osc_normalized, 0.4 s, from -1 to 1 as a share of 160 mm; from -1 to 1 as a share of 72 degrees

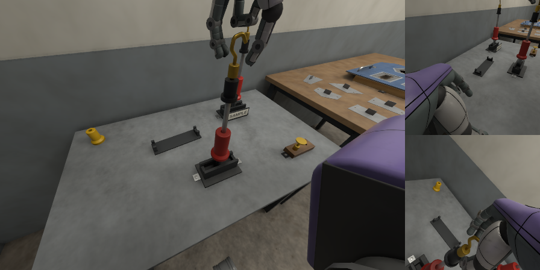R 378 -202 363, 2 -1 -100, 94 33 1, 38, tips 15 20 124, 24 73 125, 7 73 125, -10 40 66. L 429 298 200, -39 -42 -82, -70 71 -3, 44, tips 15 -6 124, 15 -87 125, 6 -44 74, -10 -40 66. Base. Camera 189 -39 425, 61 -33 -72, -48 -88 0

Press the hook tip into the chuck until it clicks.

[-0.002, -0.001, 0.212, 0.000, 0.000, 0.000, 0.21, 0.000, 0.000, 0.000, 0.000, 0.000, 0.000, 0.000, 0.000, 0.000, 0.000, 0.000, 0.000, 0.000, 0.000, 0.000, 0.000, 0.000, 0.000, 0.08, 0.000, 0.000, 0.000, 0.000, 0.000, 0.000, 0.000, 0.000, 0.000, 0.000, 0.000, 0.000, 0.000, 0.000, 0.000]
